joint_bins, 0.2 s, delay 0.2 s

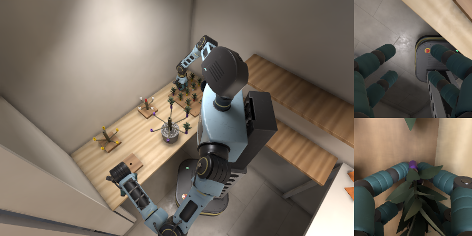R joints 62 86 -122 74 112 -32 16, 251 -603 34, 0 -1 -100, 78 -62 0, 5, tips 19 -10 130, 19 11 130, -19 5 128, -19 -6 128. L joints 31 49 -41 110 56 -99 132, 431 244 194, 0 0 -100, 0 -100 0, 39, tips 19 27 131, 19 -28 131, -19 -28 131, -19 28 131. Torso joints 771. Base. Camera 180 474 1201, 5 -55 -83, -99 -11 1

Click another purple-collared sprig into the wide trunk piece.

135 146 142 149 106 110 142 0 128 128 128 128 128 128 128 128 128 128 128 128 128 128 128 128 128 128 128 89 128 128 128 128 128 128 128 128 128 128 128 128 128 128 128 128
